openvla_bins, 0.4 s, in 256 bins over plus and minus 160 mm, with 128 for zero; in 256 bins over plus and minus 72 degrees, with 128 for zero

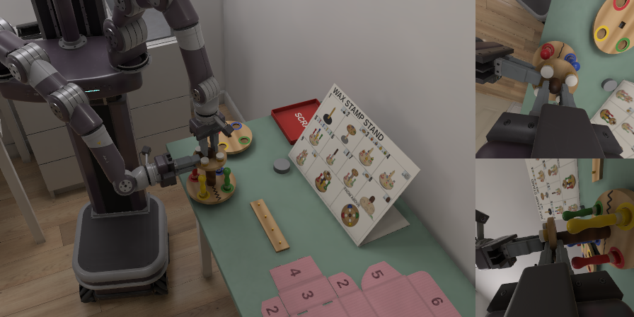R -125 9 1578, 93 -27 25, 1 69 72, 11. L -86 -30 1562, 1 70 71, 84 -39 38, 24. Base. Camera 1279, 0 -70 -71

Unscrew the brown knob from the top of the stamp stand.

128 128 128 128 128 128 0 128 128 128 129 128 128 105 128 128 128
